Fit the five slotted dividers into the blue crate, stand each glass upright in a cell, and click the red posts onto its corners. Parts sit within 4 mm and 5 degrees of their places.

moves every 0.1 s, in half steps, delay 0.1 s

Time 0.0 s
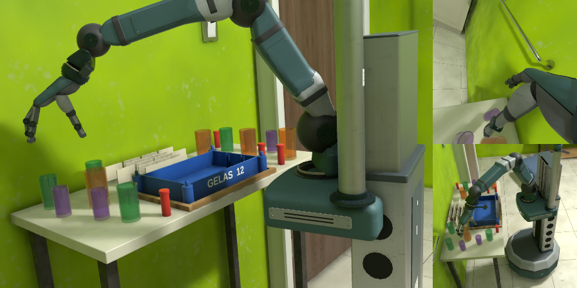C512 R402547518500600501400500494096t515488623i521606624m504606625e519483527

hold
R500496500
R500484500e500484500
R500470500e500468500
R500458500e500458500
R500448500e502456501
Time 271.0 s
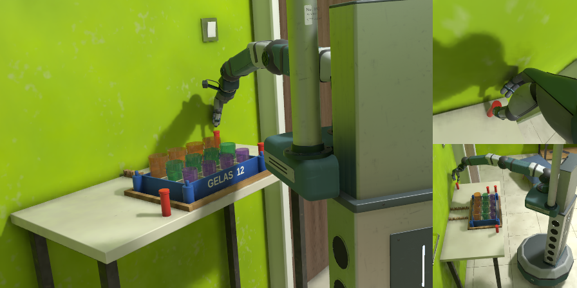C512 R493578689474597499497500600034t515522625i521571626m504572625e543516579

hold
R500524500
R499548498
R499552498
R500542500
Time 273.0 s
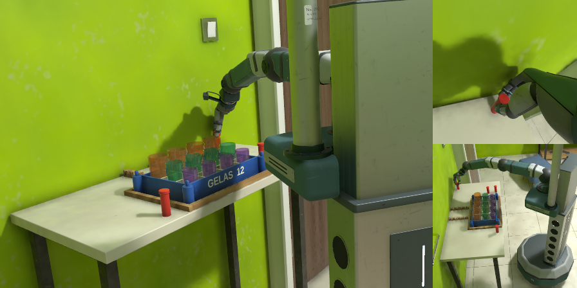C512 R493588689474597499496500600016t515530624i521560626m504561625e543522579

Rm500498499
hold
hold
R500466500t501509498
R501430497
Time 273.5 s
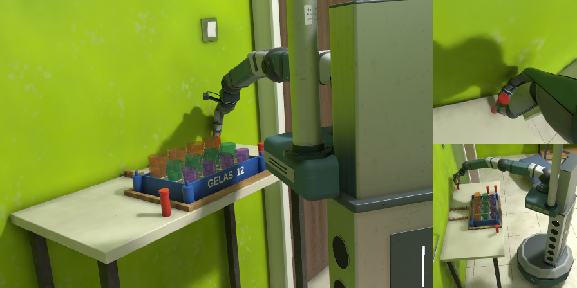C512 R493586689474597499496500600015t515530624i521560626m504561625e543520579

R500410482i500493498
R497412463500498500500t501509498
R495430437500496500500t501510498i499492498
R496452417500494500500
R494476404500494500500i499492497m500497499
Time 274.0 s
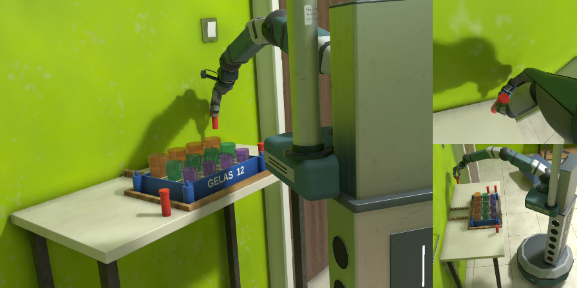C512 R492566676474596499494499600015t515530624i521560626m504561625e544490570

R493494398497494499500
R492502396497492499500
R492502396497492499500
R492502396497492499500
R491500397497490499500
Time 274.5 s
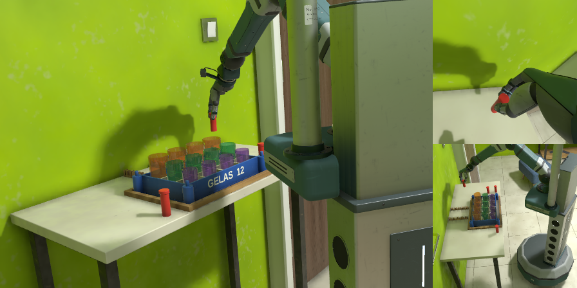C512 R491565649474596498487499599015t515530624i521560626m504561625e546470555

R491502397499490498500
R491502402497490499500
R491502415497492499500
R494502436498494501500
R495510464500496500500
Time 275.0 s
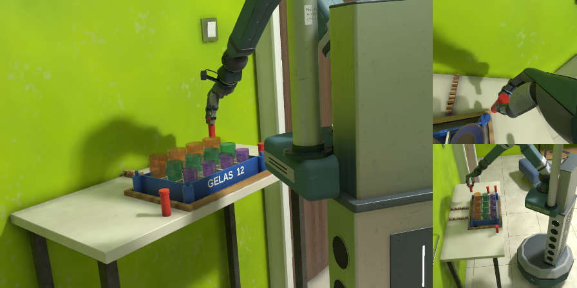C512 R490565626474596495480499598015t515530624i521560626m504561625e548459542

R496518488
R497514499497500499500
hold
hold
hold
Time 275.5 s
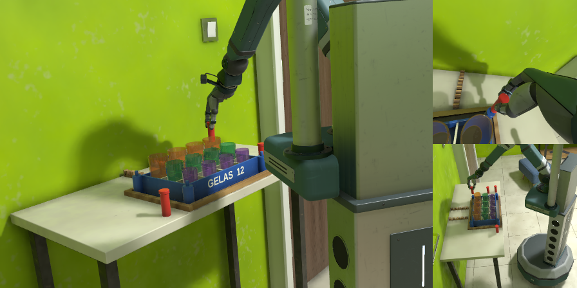C512 R490568624475597494479500598015t515530624i521560626m504561625e547460543

hold
R495504507492498493500
R491506513483498488500
R488510520477498485500
R486510521474498484500
R488508517479498486500
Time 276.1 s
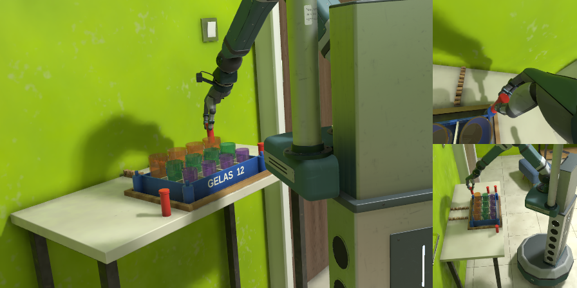C512 R488569626484597481478515596015t515530624i521560626m504561625e543465548

R491506513484498490500
R496506506490498494500
R498508501
R501508497
R503504496
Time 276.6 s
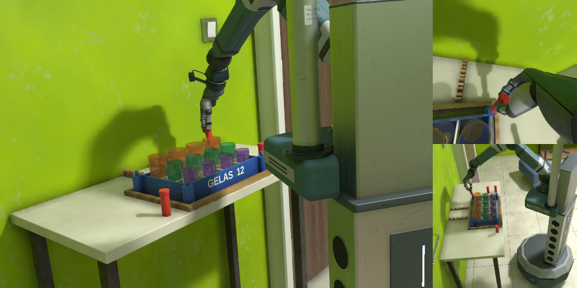C512 R486571628491595471478527594015t515530624i521560626m504561625e541470552

R504502498
R504502498
R503502496
R504502494503500501500
R506502490513502509500
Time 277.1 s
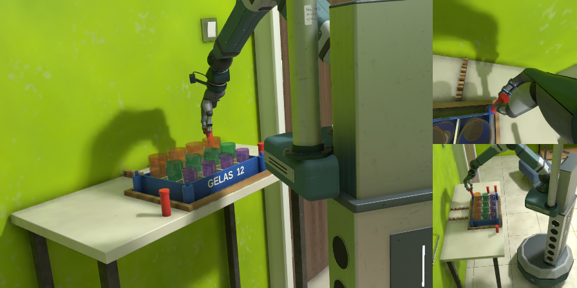C512 R487572627490595471478526594015t515530624i521560626m504561625e542469551

R509502487524502517500
R512502483530502519500
R512504483530502519500t502511498m501498500
R507508487521502514500
R505510493511502508500
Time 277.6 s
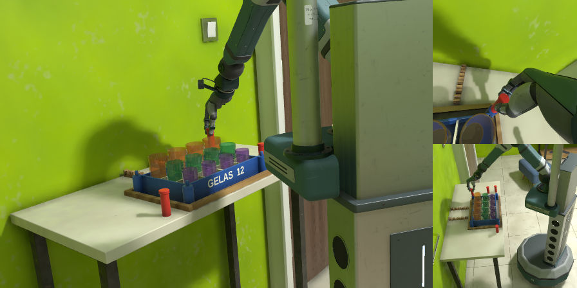C512 R489573624476597493478501598015t515530625i521560626m504561625e545463546

hold
hold
hold
hold
R500506500t503523491i499483494m500493497
R500512500t505539480i498473487m500487494
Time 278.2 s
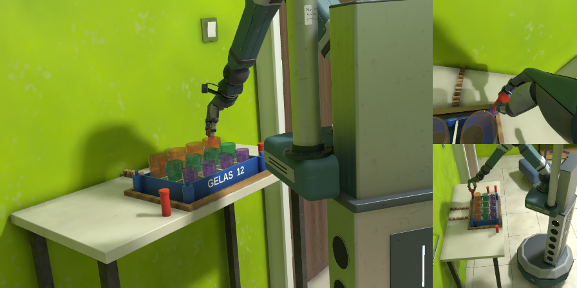C512 R489574624474596496479498598015t516531625i521560626m504561625e545463546

R500520500t508550468i498464480m500482491
R499526498i497464479
R502532499i497463479m502482491
R502536499t506547469i497464479
R501536497i497463479
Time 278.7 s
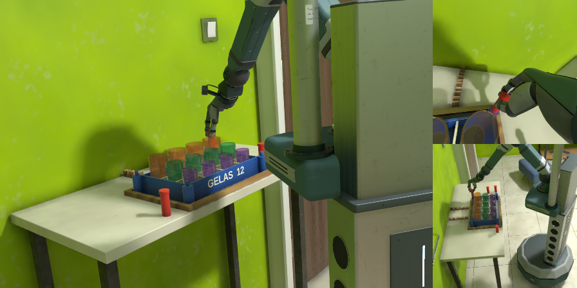C512 R489575624473596497479497598011t518534624i522560626m503560624e545464547

R500532500
R497522499
R497512499
R497502499
R497494499
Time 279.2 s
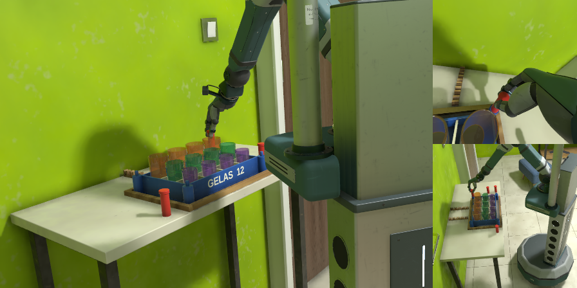C512 R489575624473596497479497598011t519534624i523560626m506561625e545463546

hold
R500494500
hold
hold
R497498499t503538480i497472486m499486493
R497500499t501514495i499490497m499495498
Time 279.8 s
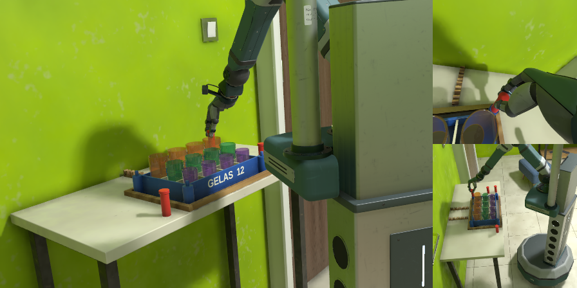C512 R489575624474596496479498598012t518534624i522560626m506561625e545463546

Rt500499500i500501500m500501500
R500502500500500500500t501497500i501503500m501504500
Rt500496499i500505499m502506500
Rt499490500i499511499m501512500
Rt497489500i498511499m499509500
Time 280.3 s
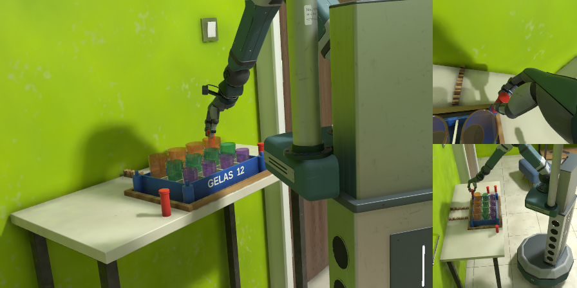C512 R489575624474596496479498598023t518528624i523565625m506567625e545463546

Rt497494501i499506500m498504500
Ri499501500
R500494500t499501500
R506466499m500499500
R517438498501500497500t500501500i500499500
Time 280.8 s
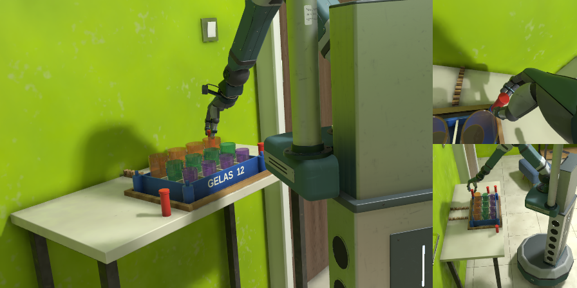C512 R489574624474596496479498598034t515522624i521571625m504571625e545463546

R525446496504492491500
R530472498510484484500
R539492498512478478500
R549498495513476478500i500501500
R553500494512476476500
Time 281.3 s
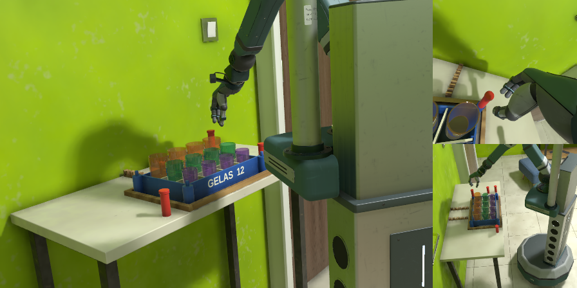C512 R500565623488599502464493593033t515523624i521571625m504571625e552456539

R555500494512476476500
R555500494512478476500
R558500495512478476500
R558500495510478475500
R555502494510478475500
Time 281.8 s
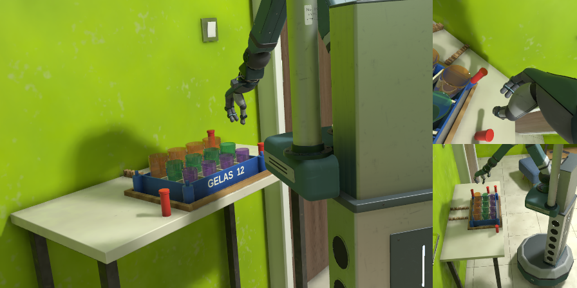C512 R515565622509599513443494582034t515523624i521572625m504571625e557453536

R547504496511476477500
R540510495511478477500
R538526496506484481500
R538542499504490487500
R527556500
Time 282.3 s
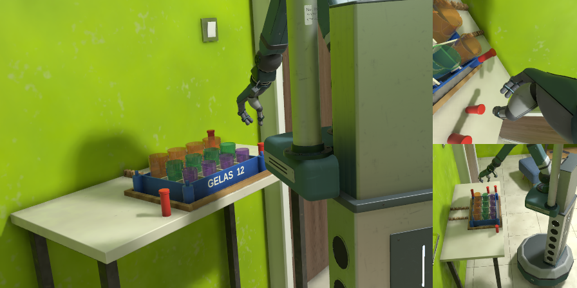C512 R526569622522595523430499571034t515523624i521572625m504571625e559453535

R513558500501500497500
R504536500
hold
R500500500
R500500500
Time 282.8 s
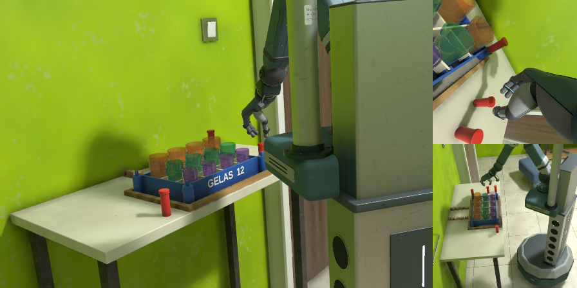C512 R529578622524594524429500571034t515523624i521572625m504571625e557456542

hold
hold
R501522497
R502546495
R501552497
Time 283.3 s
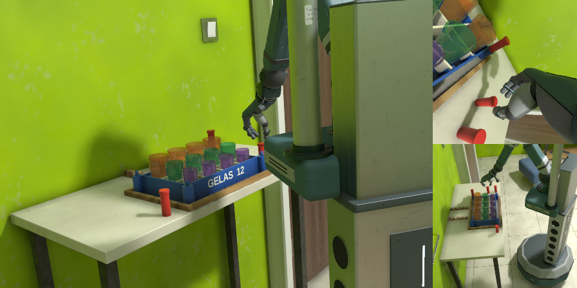C512 R529583621524594524429500571034t515523624i521572625m504571625e556459545

R501540497
R501522497
R500508500
hold
Rt500505500i500496500m500495500
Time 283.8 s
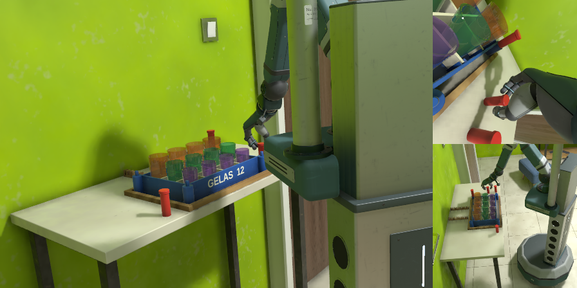C512 R529588621524594524429500571034t515523624i521572625m504571625e555462549

hold
Rt500505500i500496500m500495500
Rt500504500i500496500m500495500
Rt500504500i500496500m500495500
Rt500504500i500496500m500495500
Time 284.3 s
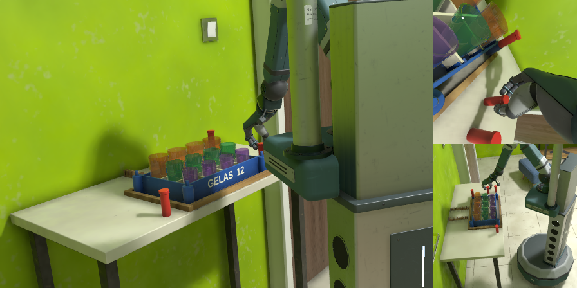C512 R529588621524594524429500571020t516529624i521566625m504564625e555462549

Rt500504500i500496500m500495500
Rt499499500i500496500m499500500
Ri500496500m500501500
Rt500504499i500499500m500498499
Rt501510498i500498499m500496499
